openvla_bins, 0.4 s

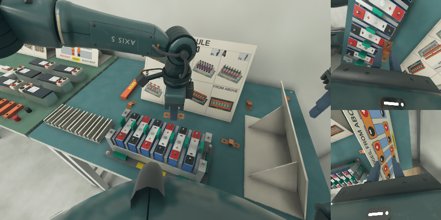R 377 11 343, 0 68 73, 91 31 -29, 33. L 26 10 454, 0 68 73, 10 -73 68, 20. Base. Head -5 47. Camera 491, 0 -68 -73

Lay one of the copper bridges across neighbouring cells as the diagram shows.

128 128 128 128 128 128 76 163 153 117 128 159 161 1 128 128 128 128 128
